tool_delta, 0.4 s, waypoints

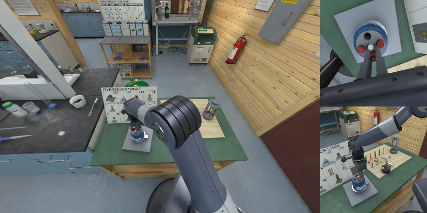R -138 625 358, 1 100 0, 11 0 99, 13. Base. Head 33 49. Camera 774, 0 75 66, 100 0 0

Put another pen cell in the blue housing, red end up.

R500500511500500500487 B500500500 E499500
